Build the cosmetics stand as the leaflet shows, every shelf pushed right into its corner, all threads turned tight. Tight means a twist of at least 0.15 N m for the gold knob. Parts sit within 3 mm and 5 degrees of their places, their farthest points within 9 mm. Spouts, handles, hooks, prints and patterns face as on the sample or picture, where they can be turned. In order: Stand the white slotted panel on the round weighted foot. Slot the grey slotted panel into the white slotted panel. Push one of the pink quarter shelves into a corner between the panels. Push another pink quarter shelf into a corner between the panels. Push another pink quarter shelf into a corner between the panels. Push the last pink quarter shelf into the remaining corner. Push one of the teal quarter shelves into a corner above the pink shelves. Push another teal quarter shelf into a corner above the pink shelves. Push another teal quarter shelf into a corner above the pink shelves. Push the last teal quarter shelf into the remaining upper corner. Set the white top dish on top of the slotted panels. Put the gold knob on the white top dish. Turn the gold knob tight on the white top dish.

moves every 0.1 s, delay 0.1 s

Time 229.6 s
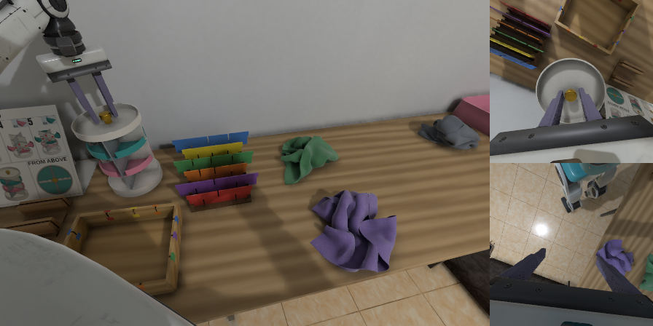C544 R594566250500600500455500589128e630526190 L404584383500600501436501424039e394540311

L500500500500446500500e501499500
L500500500500446500500
L500500499500447499461
L500501499500447500500
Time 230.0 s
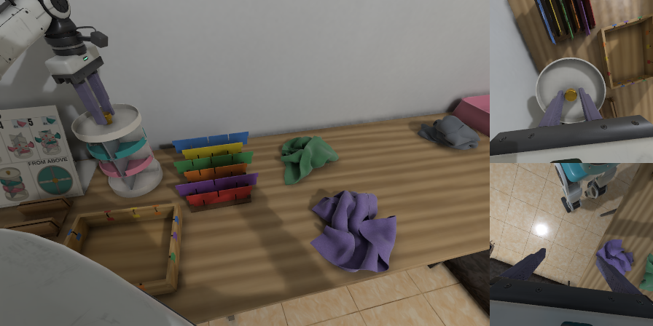C544 R594566250500600500455500589128e630527190 L404584383500600500512500401039e395540312

L500500500500450500500
L500500501500469500500
L500499500500493500500
Re500501500 L500499500501521500500e498496498
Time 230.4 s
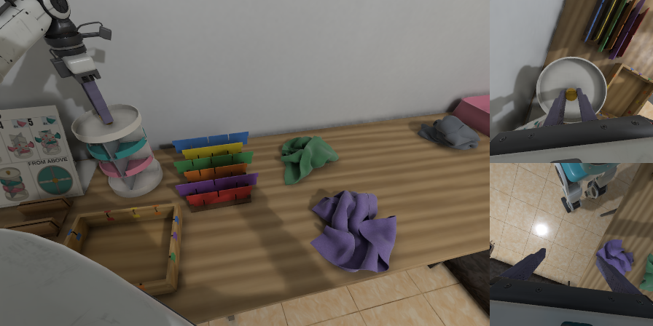C544 R594566250500600500455500589128e630527189 L404584382500600500571500430028e395541312

L500499500501543500500
L500499500500552500500
L500499500500554500500
L500499500500554500500
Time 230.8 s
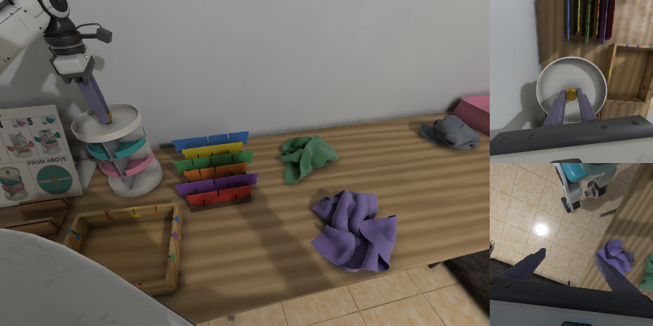C544 R594566250500600500455500589128e630526190 L404584382500600500526500403028e395540311

L500499500500553500500
L500499499500553500500
L500499499500554500500
L500499499500554500500e500497499
